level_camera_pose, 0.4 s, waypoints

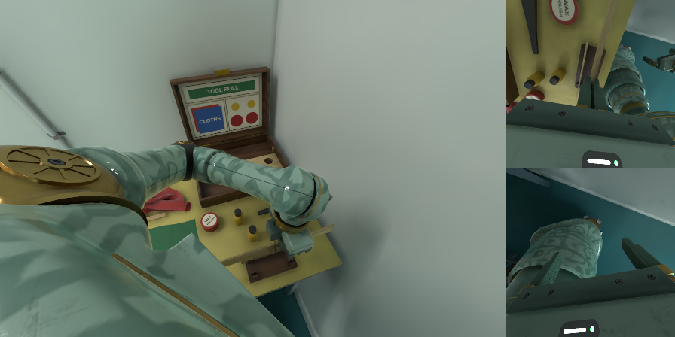R 228 781 -111, 0 100 0, 75 0 -66, 110. L 73 476 182, 0 100 0, 30 0 -95, 3. Base. Head 41 49. Camera 1387, 0 75 66, 100 0 0
R557695222500600500575500434110 L518619295500600500530500405003 B500500500 E500500

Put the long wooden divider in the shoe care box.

L507618334499600500530500405000
